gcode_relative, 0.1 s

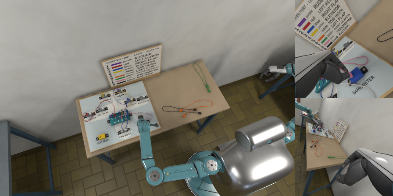R 464 -394 242, -3 31 -95, 76 63 18, 14, tips 15 26 124, 16 67 125, 6 43 74. L 521 485 77, 1 0 -100, -100 1 -1, 0, tips 16 -40 123, 17 -55 124, 6 -44 70. Base. Camera 98 573 1356, 41 -13 -90, -34 -94 -2

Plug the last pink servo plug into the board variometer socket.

T1 G91 G1 X0.0 Y0.0 Z0.0 A0.0 B0.0 C0.0 S14.4
T2 G91 G1 X0.4 Y0.4 Z-1.2 A-0.2 B0.8 C0.0 S0.0
T2 M100 (thumb) 0.2 1.6 1.1
T2 M100 (index) 0.3 -1.2 1.1
T2 M100 (middle) 0.0 0.0 -1.4
